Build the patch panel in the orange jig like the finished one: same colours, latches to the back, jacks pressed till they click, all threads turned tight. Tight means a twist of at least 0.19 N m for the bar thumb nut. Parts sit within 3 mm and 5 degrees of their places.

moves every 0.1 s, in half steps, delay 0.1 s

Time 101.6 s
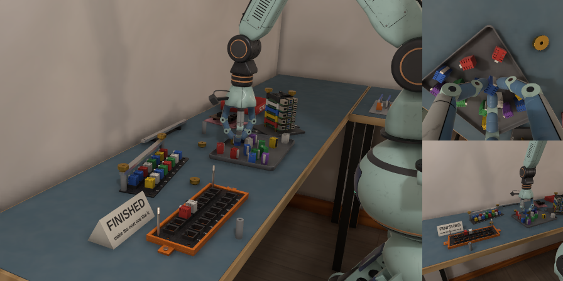C520 R523603553500600500498500600017t500484646i514508647m485508647e564469531

R477434432500510500500
R468462398498512500500
R462486383498514500500
R461496379498514500500
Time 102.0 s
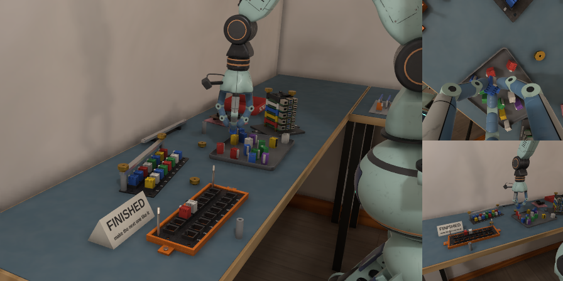C520 R518591536500600500507500600017t500484646i514508647m485508647e571461522

R461500381498514500500
R461502379498516500500
R463502379498514500500
R463502381498514500500
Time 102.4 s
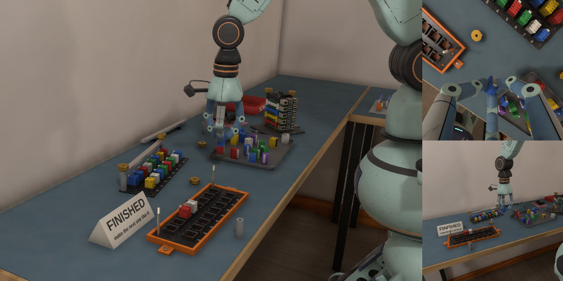C520 R510591510500600501518499598017t500484646i514508647m485508647e566462511

R463502381498514500500
R463500381498514500500
R463500381498514502500
R463500381498514502500
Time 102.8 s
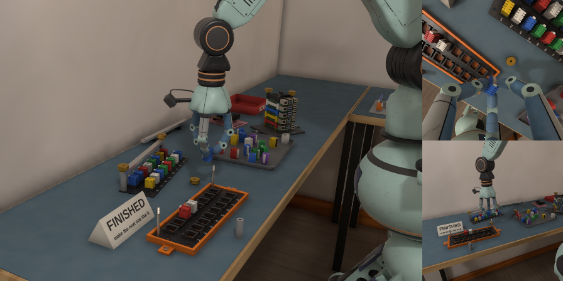C520 R501591484501600501528499596017t500484646i514508647m485508647e561466500

R463500381498514500500
R461500381498514500500
R462502383500514500500
R465508392500514502500
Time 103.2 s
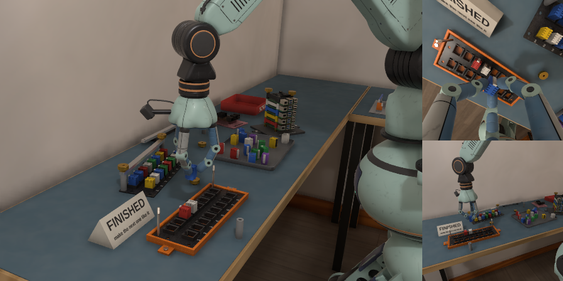C520 R493591459501600501538499592017t500484646i514508647m485508647e555473488

R478536430498510502500
R490566470
R497570493
R500552500
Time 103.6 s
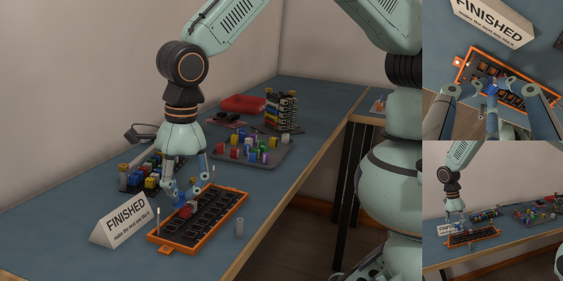C520 R489601446501600500544499590017t500484646i514508647m485508647e549483478

R502528502
R502510502
hold
hold
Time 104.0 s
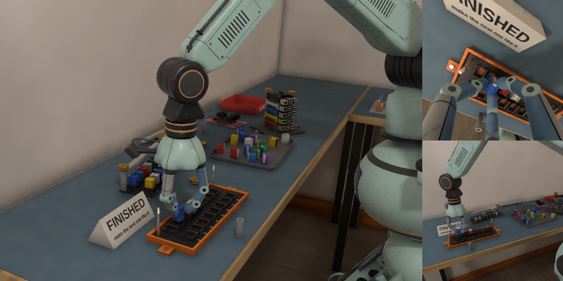C520 R489606446500600500543500590017t500484646i514508647m485508647e546486477

R500502500500498500500
R500506500500496500500i490495495m511496494
R500510502
R500512502
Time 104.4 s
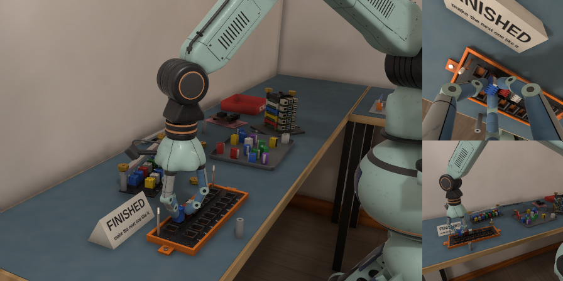C520 R489607446500600500542500591017t500484646i515508647m485508646e546487477

R500514500
R500512500
hold
R500506500
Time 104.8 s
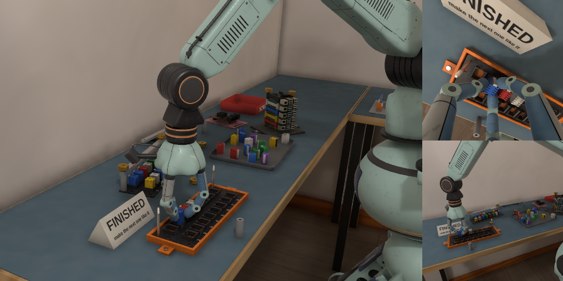C520 R489609446500600500542500591017t500484646i515508647m485509646e545488477

hold
Rm510495496
Rt500504498i492496496m507496497
R500504500t500501499i497499499m503499499
R500502500t500499500i501500500m499501500
